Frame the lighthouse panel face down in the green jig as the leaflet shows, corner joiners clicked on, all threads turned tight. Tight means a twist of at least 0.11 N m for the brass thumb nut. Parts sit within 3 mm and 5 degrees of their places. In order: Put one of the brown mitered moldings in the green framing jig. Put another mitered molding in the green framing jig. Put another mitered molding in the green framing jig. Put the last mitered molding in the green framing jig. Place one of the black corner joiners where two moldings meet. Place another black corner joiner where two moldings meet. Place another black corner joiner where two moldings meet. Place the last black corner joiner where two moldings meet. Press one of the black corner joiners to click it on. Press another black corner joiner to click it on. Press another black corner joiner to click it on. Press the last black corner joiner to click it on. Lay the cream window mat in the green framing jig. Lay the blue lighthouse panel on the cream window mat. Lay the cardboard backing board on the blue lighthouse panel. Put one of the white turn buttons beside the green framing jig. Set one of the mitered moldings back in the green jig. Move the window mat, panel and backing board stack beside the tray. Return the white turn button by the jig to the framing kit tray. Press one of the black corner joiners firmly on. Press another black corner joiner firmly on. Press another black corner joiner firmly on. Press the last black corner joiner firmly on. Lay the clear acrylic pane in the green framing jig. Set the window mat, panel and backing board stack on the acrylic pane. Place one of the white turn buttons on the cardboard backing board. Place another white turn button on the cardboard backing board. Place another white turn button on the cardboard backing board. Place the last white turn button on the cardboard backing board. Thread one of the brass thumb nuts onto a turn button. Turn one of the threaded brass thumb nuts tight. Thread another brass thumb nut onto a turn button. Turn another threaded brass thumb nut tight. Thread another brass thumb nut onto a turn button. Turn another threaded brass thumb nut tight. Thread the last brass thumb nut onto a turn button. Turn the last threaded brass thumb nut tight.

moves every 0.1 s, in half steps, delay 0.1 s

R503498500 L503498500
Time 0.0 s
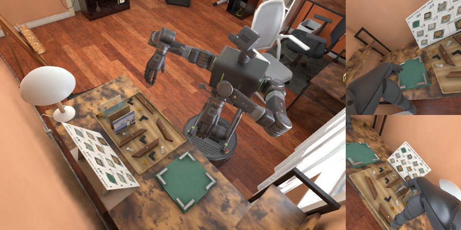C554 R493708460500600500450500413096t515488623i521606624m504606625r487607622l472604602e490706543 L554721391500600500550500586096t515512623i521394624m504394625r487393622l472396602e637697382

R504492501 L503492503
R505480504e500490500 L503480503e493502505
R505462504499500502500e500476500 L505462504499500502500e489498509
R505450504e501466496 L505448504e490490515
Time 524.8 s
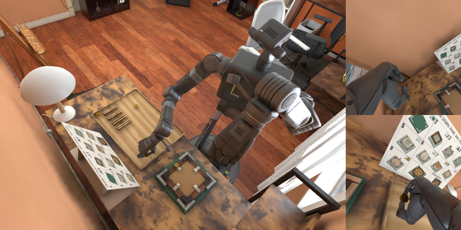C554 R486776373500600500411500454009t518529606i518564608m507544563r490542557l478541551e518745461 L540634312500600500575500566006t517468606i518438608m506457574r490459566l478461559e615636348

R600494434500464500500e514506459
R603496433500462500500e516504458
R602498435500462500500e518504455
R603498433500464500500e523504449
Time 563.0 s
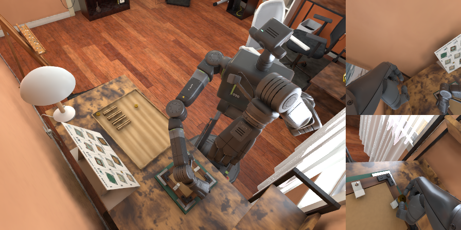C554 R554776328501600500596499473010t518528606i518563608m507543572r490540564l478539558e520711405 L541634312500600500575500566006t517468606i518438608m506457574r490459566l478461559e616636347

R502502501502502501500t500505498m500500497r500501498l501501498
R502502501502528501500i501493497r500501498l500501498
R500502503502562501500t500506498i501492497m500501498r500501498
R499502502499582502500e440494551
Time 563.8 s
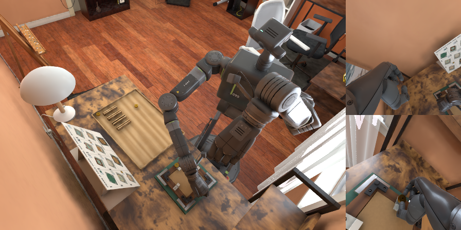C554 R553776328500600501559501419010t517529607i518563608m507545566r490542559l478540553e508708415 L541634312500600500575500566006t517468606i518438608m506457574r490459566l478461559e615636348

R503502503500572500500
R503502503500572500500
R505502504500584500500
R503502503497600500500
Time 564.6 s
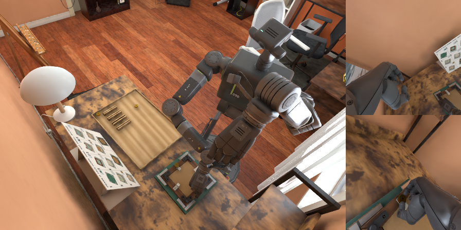C554 R553776329501600501450501413010t517529607i518563608m507545566r490542559l478540553e517720413 L541634312500600500575500566006t517468606i518438608m506457574r490459566l478461559e615636348

R504502501499582502500t501503499i501497499
Rt501500500i500501500m500500501r500500501
Rt500498500m500500501r500500501
Rt500497500i499502500
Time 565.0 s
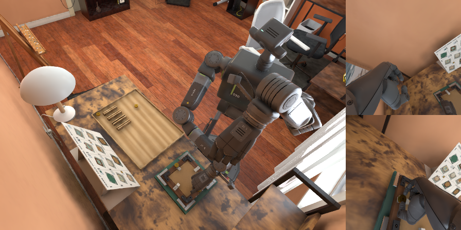C554 R553776329500600501412501452010t516529607i518564608m507545566r490542558l478540553e530724407 L541634312500600500575500566006t517468606i518438608m506457574r490459566l478461559e615636347

R503500500499500502500t500496501i499503500
R502496501t500496500i500504500
Rt500498500m500500502r500499501l500500502
R500496500498498499500i500502500m500499504r500498503
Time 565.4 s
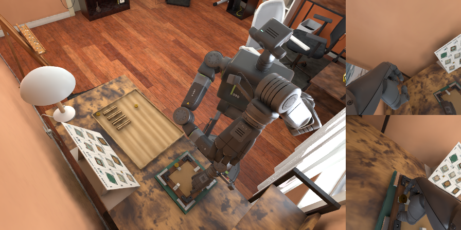C554 R553776329500600501412500452017t516524607i517568608m507545567r490542559l478540553e531724406 L541634312500600500575500566006t517468606i518438608m506457574r490459566l478461559e615636347

R500496500498466499500t501501500m500499505r500499505e467488514
R498498499500422500500m500499505l500500502
R497498500499394502500r500500503e414472547
R499496502497386500500r500500502l500500502
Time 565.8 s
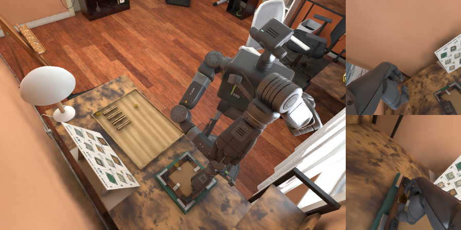C554 R553776328500600501426500433017t517525607i517569608m507543572r490540564l478540556e525722409 L541634312500600500575500566006t517468606i518438608m506457574r490459566l478461559e616636347

R500496503498386499500l500500502
R502496501498388499500e442450527
R501496498498400499500l501499502e457438507
R501496498498414499500
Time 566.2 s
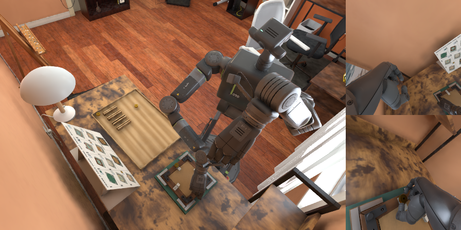C554 R553776328499600501494501400016t517525607i517569608m507543574r490540566l478540558e511715417 L540634312500600500575500566006t517468606i518438608m506457574r490459566l478461559e615636347

R501496498498426499500
R500496497498430499500
R500496497498432499500
R501496498498432499500
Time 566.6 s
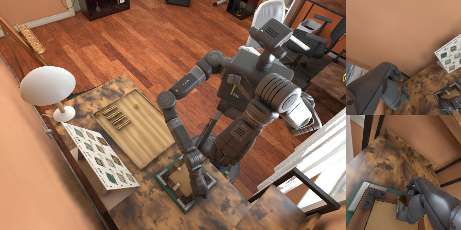C554 R553776328499600501552501415016t517525607i517569608m507543574r490540566l479539559e508706415 L541634312500600500575500566006t517468606i518438608m506457574r490459566l478461559e616636347

R503498500500428500500t500504500i500496500
R503498500499418502500t500505500i500495500
R504498501500412500500i500495500
R504498501498432499500t500501500i501495500
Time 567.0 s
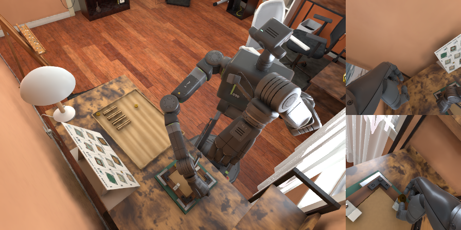C554 R553776327499600500588501452011t517529607i517565608m507543574r490540566l479539559e517710408 L541634312500600500575500566006t517468606i518438608m506457574r490459566l478461559e616636347

R506500502t500498499i500498499
Rt500502498i501497498m500500499r500500499l500500499
Rm500500498r500500498l500500498
Rt500505499i500497499m500500497r500500497l500500498
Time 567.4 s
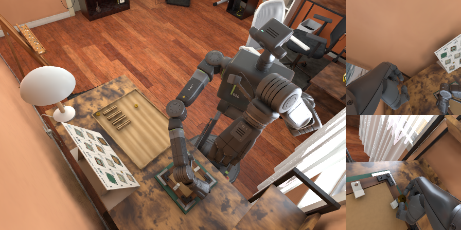C554 R554776327500600500596500472011t517527606i518563607m507543573r490540565l479539559e520710405 L541634312500600500575500566006t517468606i518438608m506457574r490459566l478461559e616636347

R502500501i500496499l500501498
Rt500503499m500500498r500501498
R502500501500512500500t500504498i501495498l500500498
R502500501500546500500m500501498r500501498e460496531
